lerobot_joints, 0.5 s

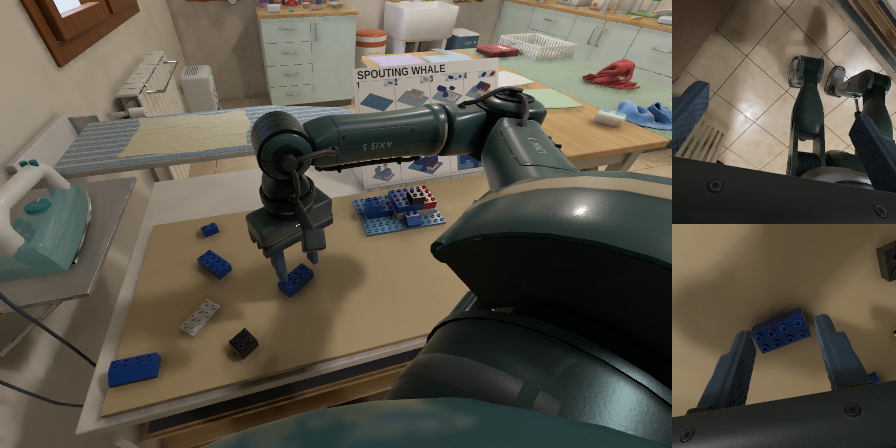R joints 79 63 -80 129 -93 94 71, 351 -236 934, 0 0 -100, 11 99 0, 47. L joints -6 121 33 125 -50 91 -133, 301 282 1126, 0 0 -100, 0 -100 0, 110. Torso joints 373. Base. Head -45 43. Camera 88 -59 1307, 52 -52 -68, -71 -71 0
{"right_j1.pos": 79.5, "right_j2.pos": 63.4, "right_j3.pos": -79.5, "right_j4.pos": 128.6, "right_j5.pos": -93.3, "right_j6.pos": 93.8, "right_j7.pos": 71.1, "right_grip.pos": 43, "left_j1.pos": -5.6, "left_j2.pos": 121.1, "left_j3.pos": 33.4, "left_j4.pos": 125.2, "left_j5.pos": -50.0, "left_j6.pos": 91.1, "left_j7.pos": -133.5, "left_grip.pos": 100, "t1.pos": 373.1, "forward.pos": 0.0, "left.pos": 0.0, "turn_left.pos": 0.0, "pan.pos": -45.1, "tilt.pos": 42.6}

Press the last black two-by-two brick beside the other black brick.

{"right_j1.pos": 78.2, "right_j2.pos": 41.0, "right_j3.pos": -82.3, "right_j4.pos": 124.7, "right_j5.pos": -98.0, "right_j6.pos": 94.9, "right_j7.pos": 80.2, "right_grip.pos": 43, "left_j1.pos": -5.7, "left_j2.pos": 121.0, "left_j3.pos": 33.3, "left_j4.pos": 125.4, "left_j5.pos": -50.1, "left_j6.pos": 91.0, "left_j7.pos": -133.4, "left_grip.pos": 100, "t1.pos": 373.7, "forward.pos": -0.1, "left.pos": 0.0, "turn_left.pos": 0.0, "pan.pos": -45.1, "tilt.pos": 42.6}
